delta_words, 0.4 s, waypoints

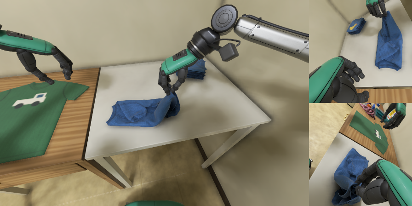R 57 268 303, 1 100 -1, -100 1 1, 0, tips 15 44 122, 22 56 126, 4 52 124, -13 49 122, -28 51 109. L -298 215 303, 1 100 0, -78 0 -62, 29, tips 15 -25 124, 21 -69 126, 4 -69 126, -13 -70 121, -28 -71 110. Base. Head 0 34. Camera 406, 0 74 68, 100 0 0

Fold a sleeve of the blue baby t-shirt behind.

R right 38 down 23 tipleft 4t502515493i498486495m500497499r500500500l500500500 L right 0 close 1t500500500i500500500m500500500r500500500l500500500 B500500500
